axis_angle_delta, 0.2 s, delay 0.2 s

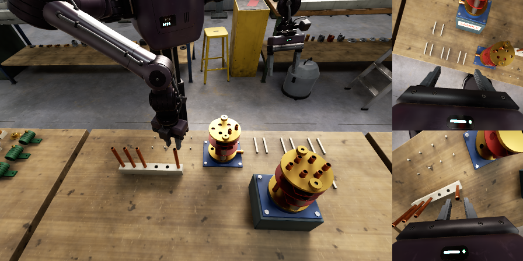R 482 -191 199, 0 0 -100, 77 64 0, 30. L 478 269 349, 37 -13 -92, -34 -94 0, 82. Base. Camera 898 -288 736, -61 28 -75, 46 89 -4

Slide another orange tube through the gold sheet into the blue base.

right position: 0.0 0.0 -1.7
left position: 0.0 0.0 0.0; rotation: -0.99 -0.01 0.12 0.1
base: 0.0 0.0 0.0
